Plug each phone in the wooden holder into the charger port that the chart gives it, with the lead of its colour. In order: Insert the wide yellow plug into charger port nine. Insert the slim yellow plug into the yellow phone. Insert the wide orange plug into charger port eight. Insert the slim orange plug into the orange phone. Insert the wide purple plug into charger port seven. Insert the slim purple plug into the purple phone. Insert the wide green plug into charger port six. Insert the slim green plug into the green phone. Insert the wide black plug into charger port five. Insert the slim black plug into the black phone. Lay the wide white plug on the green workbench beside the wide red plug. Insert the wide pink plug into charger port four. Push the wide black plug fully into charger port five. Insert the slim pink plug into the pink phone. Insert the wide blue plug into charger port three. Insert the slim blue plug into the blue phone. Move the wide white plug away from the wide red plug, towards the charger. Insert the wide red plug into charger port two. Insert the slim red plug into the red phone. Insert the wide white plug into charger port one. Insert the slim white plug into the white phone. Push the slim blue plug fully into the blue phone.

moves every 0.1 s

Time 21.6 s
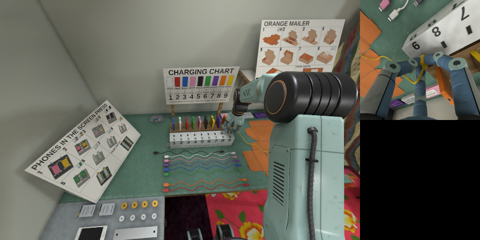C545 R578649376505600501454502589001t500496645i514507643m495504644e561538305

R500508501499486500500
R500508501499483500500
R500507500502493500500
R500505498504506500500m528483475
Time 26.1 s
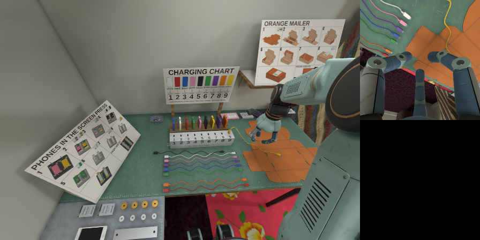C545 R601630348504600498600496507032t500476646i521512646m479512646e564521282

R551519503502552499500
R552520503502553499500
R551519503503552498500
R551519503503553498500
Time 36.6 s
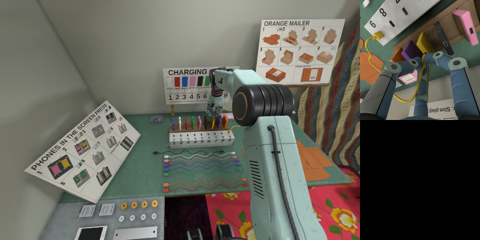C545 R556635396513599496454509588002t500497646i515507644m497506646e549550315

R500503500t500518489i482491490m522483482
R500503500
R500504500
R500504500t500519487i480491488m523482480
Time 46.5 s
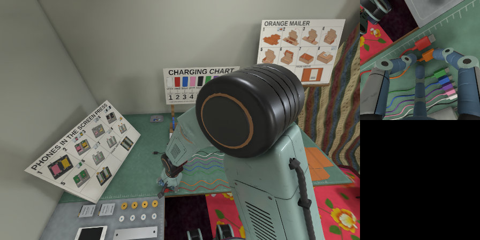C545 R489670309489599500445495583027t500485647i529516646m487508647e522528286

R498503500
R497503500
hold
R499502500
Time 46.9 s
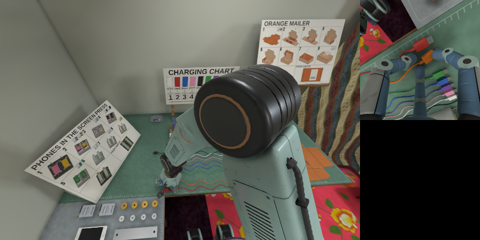C545 R488670309489599500445494584026t500485647i528516645m487508647e522529286

hold
hold
Rt500505500m503498500
Rm504498499
Rt500505500m504497499
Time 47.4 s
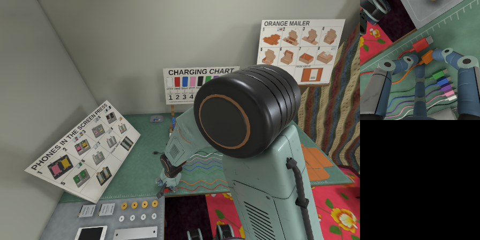C545 R488670309489599500445494584021t500488647i528516645m489506646e522529286

Rt500507498m505497499
R500502500t500507498m504497499
Rm505497498
Rm506496497
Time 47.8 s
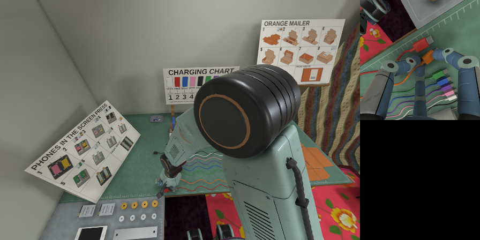C545 R488671309489599500445494584017t500493646i529516646m491505646e522529286

Rt500505497m507496496
Rt500507497m506495496
Rt500508496
Rt500509496
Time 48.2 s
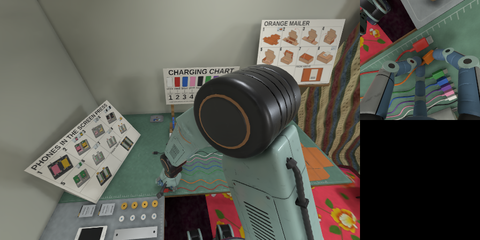C545 R488671309489599500445494584016t500494646i529516646m492505646e522529286

Rm505494496
hold
R499502500t500497502i497499501m499499501
R498502500
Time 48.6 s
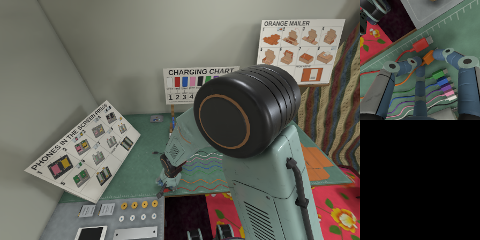C545 R488671309489599500445494584017t500493647i528516646m491506647e522529286

R497502500t500497501
R497502499i497498501
R497502499i497498501
R497502500i497498501m502501499
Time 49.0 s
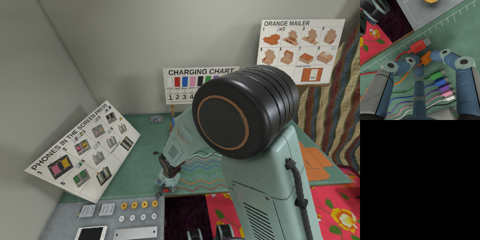C545 R487670308489599500445494584017t500491647i525514646m489505648e521529286

R498502500i497498501
R498501500i497499501
R499500500i497498500
R499498500i496498500
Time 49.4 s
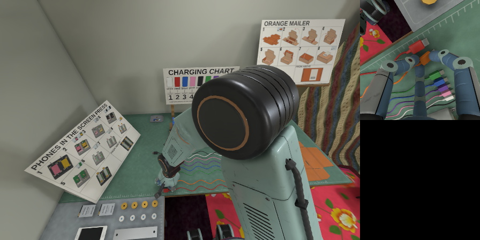C545 R486670308489599500445494583016t500490647i523513647m489506647e521529285

R499495500
R500492500t500503498i498499499m503498498
R501491499500500496500t500508496i492496496m509495495
R501493499500500490500t500511494i487492494m514492492
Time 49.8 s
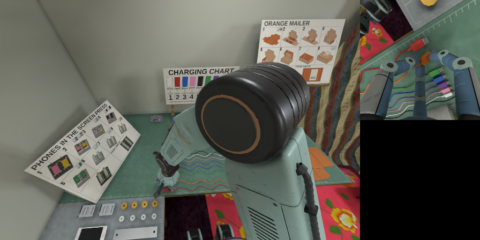C545 R487667308494600499445497583014t500492646i522514647m491506646e522527283

R501495500501500482500t500512494i485491493m515491491
R503495501501500476500
R504494502502500473500
R504495501502500471500
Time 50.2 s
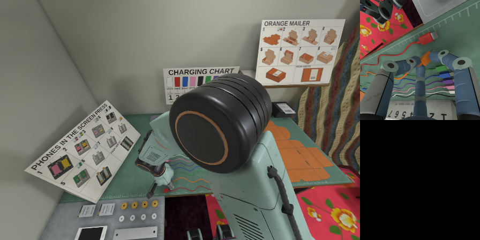C545 R489664309529596501447515583013t500493646i523514647m492506646e513531282

R505497500502500471500
R506500500502500471500
R506502500502500474500
R505502499502500479500
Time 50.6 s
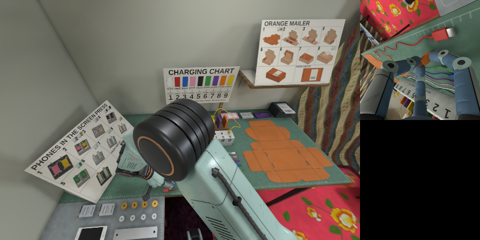C545 R492663309561579503455531584013t500493646i523514647m492506646e499543284

R504502499501500486500
R502501499500500493500
hold
hold
hold
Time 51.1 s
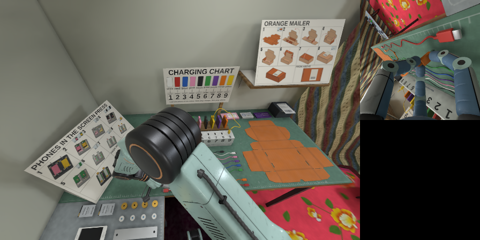C545 R494663309571571504460536584013t500493646i523514647m492506646e494548285

hold
R501503500
R501506500
R499506500
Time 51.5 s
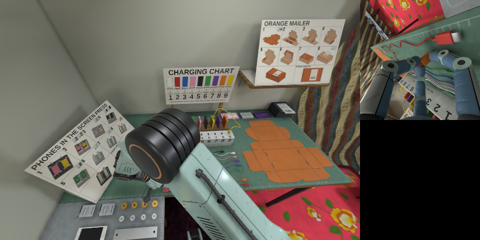C545 R494665309571571504460536584013t500493646i522514647m492506646e494549286

R498505500
R497505500
R495505500
R494505500500500503500
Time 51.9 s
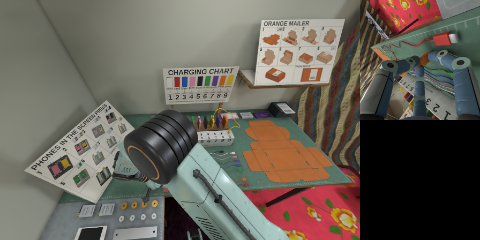C545 R493665309571570504460536584013t500492646i521513647m491504646e492550286

R494505500500500508500
R496505500499500516500
R500506500499500523500i496497498
R501507500498500526500
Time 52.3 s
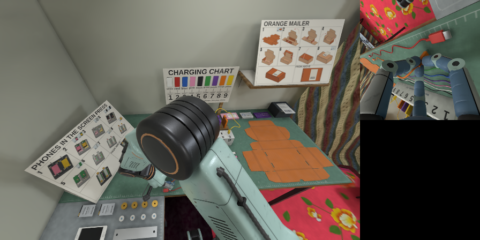C545 R491665309556583504453528584003t500493645i511506642m491503646e500541285

R502508500498500527500
R502509501498500527500
R502509502498500525500m510496494
R503507502499500515500t500503499i499499500m506497497
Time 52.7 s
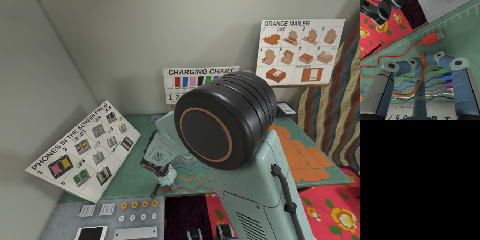C545 R492667309518598501446509583003t500496644i516509644m494503645e515530283

Rt500504498i497498499m507496496
Rt500505498i495497498m509495495
Rt500507497i494496498m511494494
Ri493495497m512493493
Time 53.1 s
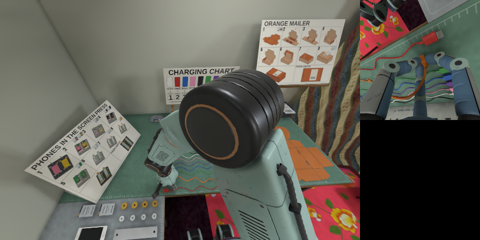C545 R492667309516599501445508583004t500496645i516510644m493504646e517529283

Rt500508496i492495496
Rm512492492
hold
R500499500t500511494i488493494m516490489
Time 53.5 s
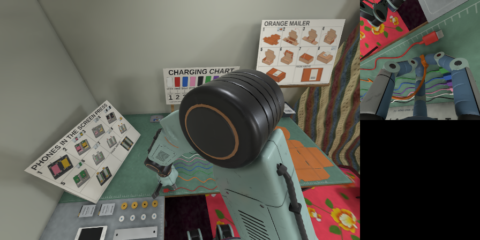C545 R492667309516599501445508583004t500496645i515509644m493504646e517529283

R500497500t500512493i487492493m517489488
R500489500m518489487
R501477500500500501500t500513492i486491492m519488486
R506463500499500503500t500514491i485491491m520488485
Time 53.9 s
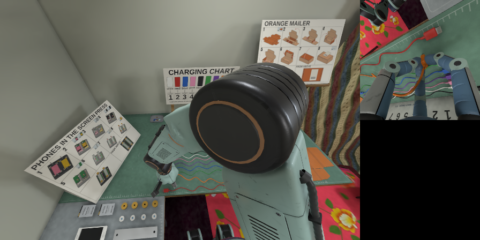C545 R492659309514599501445507583003t500496645i515509644m494504646e520526280

R515452501499500505500t500515491i484490491m521487485
R521448502499499506500t500516490i483490490m522487483
R524446502498499506500i483489489
R528447502498499506500t500517489i482489489m523486481
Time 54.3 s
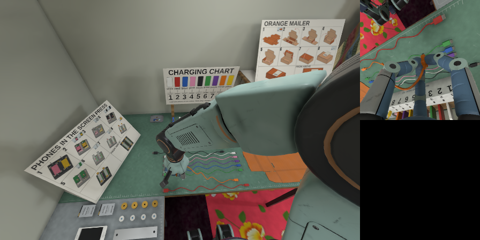C545 R501637309505600499444503583003t500496645i514509643m494504646e538515267

R532449502498499506500t500518488i481488488m524485480
R537454502498499506500i480488487m525485479
R542457503498499506500t500519487i479487486m526484478
R546461504498499506500t500520486m527484477
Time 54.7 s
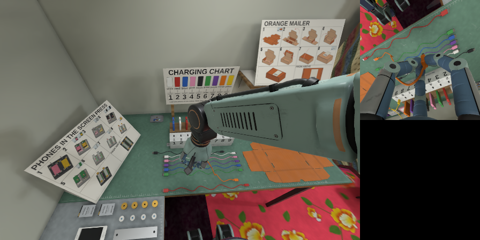C545 R517617310494600497442499582002t500496645i514509643m494504646e553509248

R548463504499499505500t500521486i478486485m527483476
R548465504499499504500t500521485i477486484m528483475
R549465504t500522484i476485483m529482474
R549467504t500523484i475485482m529482473
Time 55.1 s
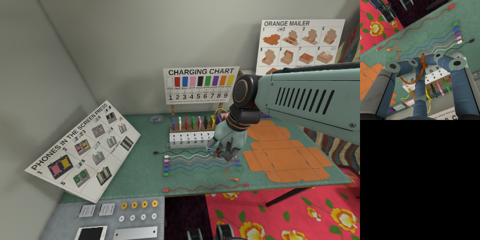C545 R538601312487599496441495581002t500497645i514509643m494504646e554509234

R551468504m530482473
R552471504
R554473504
R554476506
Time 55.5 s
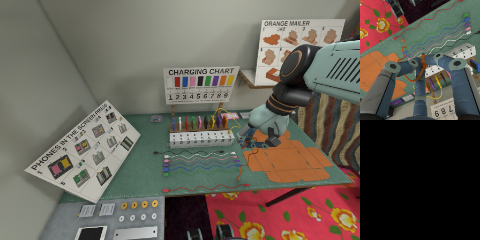C545 R560588313487599497441495581002t500497645i514509643m494505646e547509232

R557479510
R556486516
R555492523
R553497528
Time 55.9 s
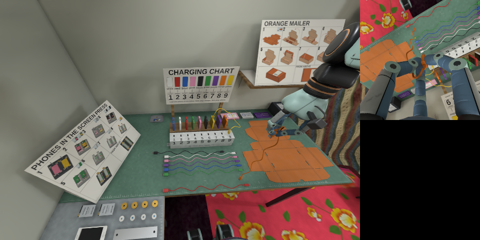C545 R581583319487599496441495581002t500497645i514509643m494505646e548509246

R554500531
R550502530
R545502527
R540502524
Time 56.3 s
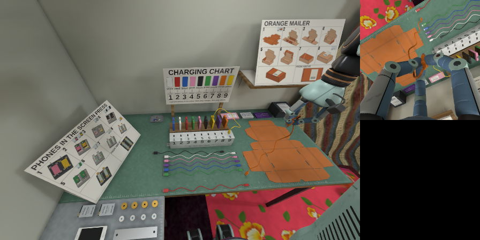C545 R605582333487599496441496581002t500497645i514509643m494505646e560513263

R537502522
R533501520
R529501518
R524501514
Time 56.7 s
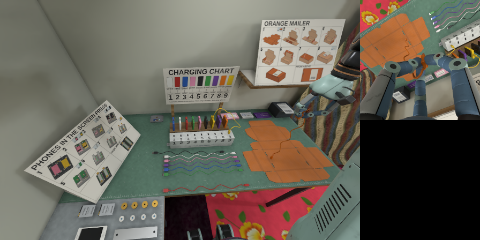C545 R618583341488599496441496581002t500497645i514509643m494505646e571519275

R520501512500500499500t500521486i478486485m527483476
R517500510t500518488i480488488m525484480
R513500508t500516490i484489490m522486483
R508505505
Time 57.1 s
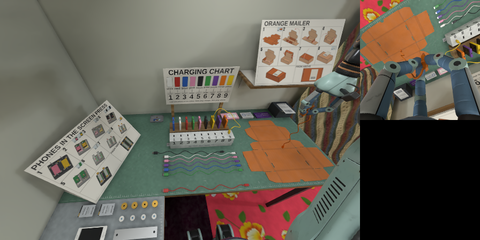C545 R625583345488599496441497581002t500497645i514509643m494505646e577523280

R502513502i483489490
R495519500
R490523499
R483523499t500517488i481489488m523485481
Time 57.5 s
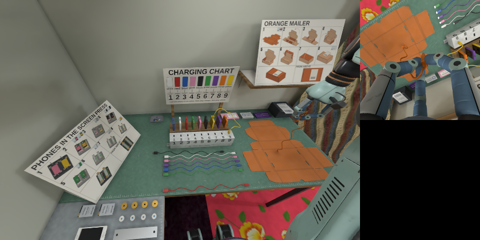C545 R622592345488599496441497581002t500496645i514509644m494504646e576523280

R474522499t500516489i483489489m522486482
R465521498t500519487i480488487m525485479
R457523498t500521486i477486485m527483476
R453526499t500523483i475485481m530482472
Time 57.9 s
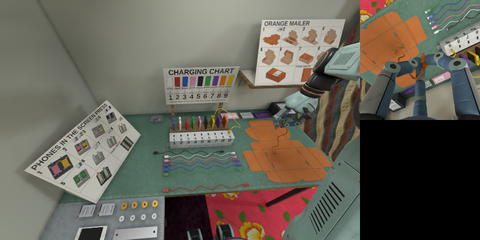C545 R606602344489599496441497581002t500497645i514509643m494504646e568519277

R453529500
R456531502
R458533504i475485482
R460534511
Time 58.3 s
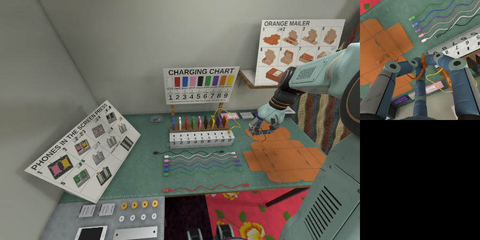C545 R589614345489599495441497581002t500497645i514509643m494505646e562518276

R464532521
R469528532
R475524541
R478522546
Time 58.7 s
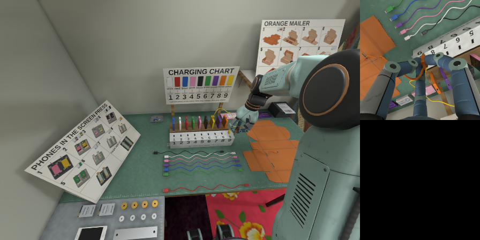C545 R574628361489599495441498581002t500497645i514509643m494505646e561524288

R479521547
R483523540
R490527525
R495527513
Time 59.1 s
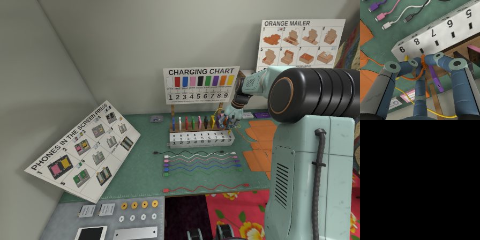C545 R567639375489599495441498581002t500497645i514509643m494505646e560535302

R499522505
R501513501t500521486i477486485m528483476
R501506500t500516490i483489490m522486483
hold
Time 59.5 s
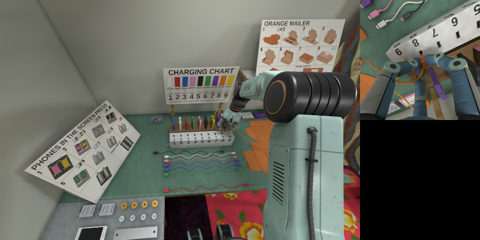C545 R567644376489599495441497581002t500496645i514509644m494504646e561538305

hold
hold
R500501499501501496500
R499502498502501491500
R498502498502500489500
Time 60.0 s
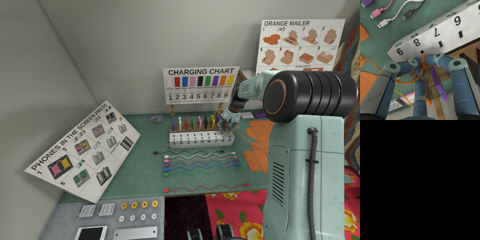C545 R568644375495600497442500581002t500496645i514509644m494504646e559537304

R498503499502500490500
R499503500
R500504500500500498500
R500504500500500499500
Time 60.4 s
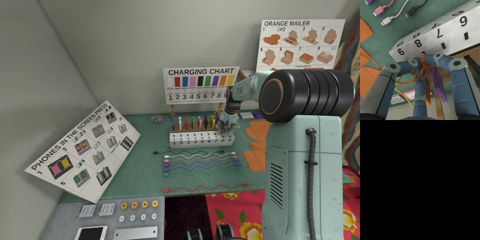C545 R567646375504600498442504581002t500496645i514509644m494504646e557537303

R500504500
R500503500
R500502500
R500502500
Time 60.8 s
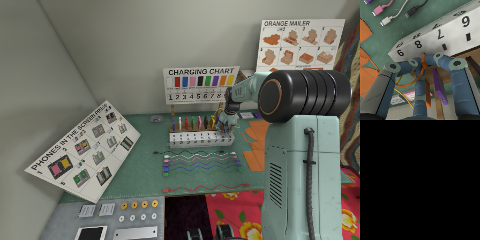C545 R567647375505600499442504581002t500496645i514509644m494504646e556537304

hold
Rt500519487i480488487m525485479
Rt500521485i477486484m528483475
Rt500524483i474485481m530482472
R500503500
R500504500500501500500t500523483
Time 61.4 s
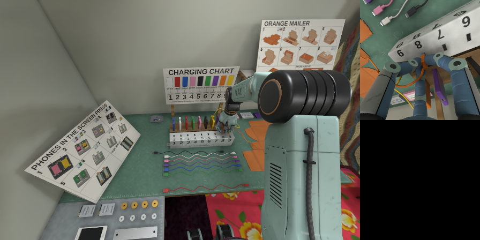C545 R568648375505600499442504581002t500497645i514509643m494505646e556537304

R499506500500504500500i475484482
R499508500500506500500
R500508500499498500500
R500507500500490500500i475485482
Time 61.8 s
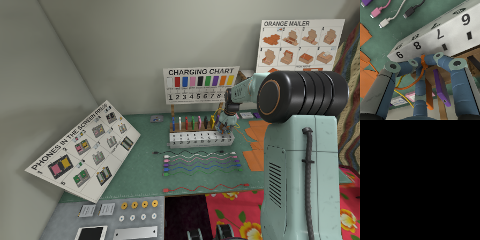C545 R567648375505600499444504583001t500497645i514509643m495505646e556538305

R500508499502494500500
R500508498503502500500
R499506499500506498500
R498504501497505496500
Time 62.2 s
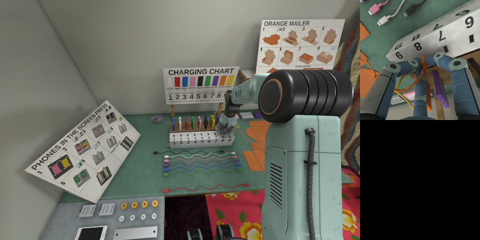C545 R568649375505600502442501582001t500497645i514509643m495505646e556537304

R498505502495501499500
R500505501494497503500
R502505500498496505500
R502505499502496505500
